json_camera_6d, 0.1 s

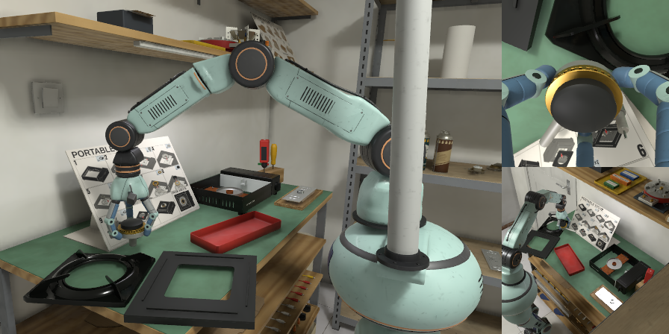R -311 165 887, -2 97 24, -99 -5 11, 61, tips 0 -40 146, 31 19 146, -34 19 146. Base. Camera 443, 4 -98 -22
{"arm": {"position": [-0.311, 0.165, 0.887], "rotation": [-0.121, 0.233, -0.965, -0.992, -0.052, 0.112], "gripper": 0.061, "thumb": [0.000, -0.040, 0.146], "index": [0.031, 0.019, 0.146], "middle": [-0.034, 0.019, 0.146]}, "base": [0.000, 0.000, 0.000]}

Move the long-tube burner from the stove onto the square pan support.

{"arm": {"position": [-0.336, 0.184, 0.835], "rotation": [-0.081, 0.234, -0.969, -0.996, -0.048, 0.072], "gripper": 0.046, "thumb": [0.000, -0.017, 0.139], "index": [0.006, 0.004, 0.135], "middle": [-0.007, 0.000, 0.135]}, "base": [0.000, 0.000, 0.000]}
